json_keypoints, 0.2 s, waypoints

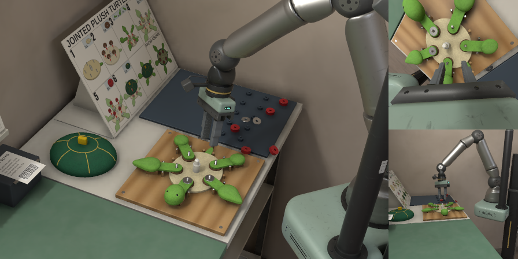R 345 312 83, -18 18 -97, 98 7 -17, 37. Base. Camera -821 904 1104, 72 -34 -61, -38 -92 6
{"arm": {"points": [367.0, 291.0, 199.1, 316.9, 310.3, 88.1, 373.2, 314.5, 78.2]}, "base": [0.0, 0.0, 0.000]}

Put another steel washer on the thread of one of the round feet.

{"arm": {"points": [423.9, 260.1, 184.8, 365.8, 283.3, 78.4, 419.0, 302.0, 68.8]}, "base": [-0.1, -0.1, -0.001]}
